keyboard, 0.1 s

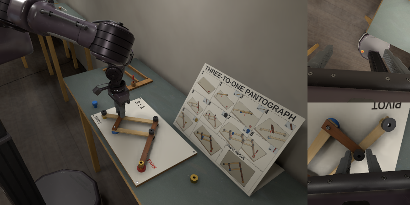R -154 647 801, 0 100 0, -57 0 82, 31. L -565 350 1271, 0 100 0, 79 0 -61, 110. Base. Camera 704, -1 60 80, 100 1 0

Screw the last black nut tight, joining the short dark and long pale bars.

R> d1 q12
